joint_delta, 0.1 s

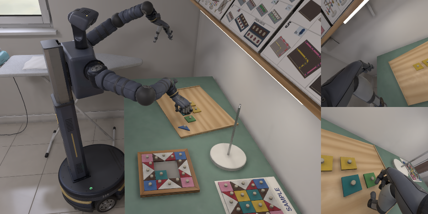R joints 100 71 -115 115 46 -83 106, 499 -423 863, 2 -4 -100, 59 -80 5, 13, tips 18 28 106, 17 67 108, 6 44 74, -10 40 66, -22 39 60. L joints 118 -1 -74 68 76 -101 67, 538 -91 1217, 0 0 -100, -100 0 0, 96, tips 15 12 123, 21 -106 124, 4 -106 125, -13 -107 122, -28 -104 102. Torso joints 624. Base. Camera -251 -1422 1740, 42 72 -56, 87 -49 2

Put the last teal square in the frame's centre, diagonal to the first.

R480438510461503524497501t500500500i500500500m500500500r500500500l500500499 L501499501499501499500500
